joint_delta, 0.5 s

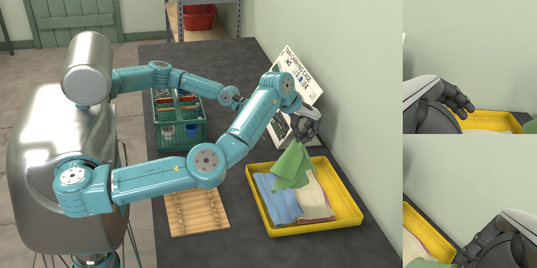R joints 102 5 -60 51 50 -86 36, 679 -66 1141, 0 0 -100, 100 5 0, 0, tips 14 37 124, 21 49 125, 5 48 126. L joints 78 44 -79 79 94 -17 47, 671 140 992, 15 -84 -52, -99 -13 -7, 57, tips 15 -11 124, 21 -82 125, 4 -83 126. Torso joints 288. Base. Camera 259 -943 1855, 11 79 -60, 99 -15 -1

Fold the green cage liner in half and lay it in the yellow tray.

R494494513492488498492500t506536482i497477488m500489493 L478494534495485483496499t500500500i500500500m500500500 T507 B500500500
